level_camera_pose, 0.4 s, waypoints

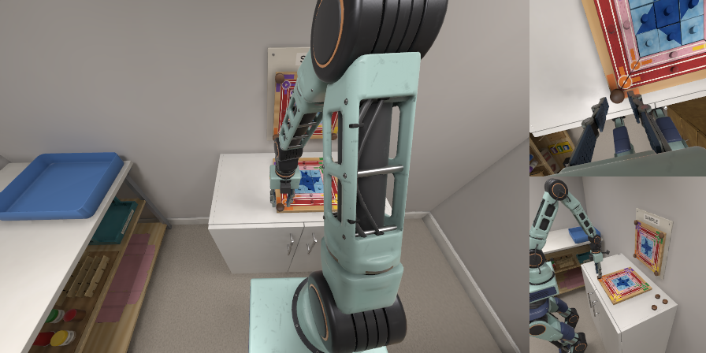R 64 643 401, 0 100 0, 100 0 2, 44. Base. Camera 1509, 0 77 64, 100 0 0
R516661350500600500600500502044 B500500500

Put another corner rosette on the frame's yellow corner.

R550657367500600500600500502052
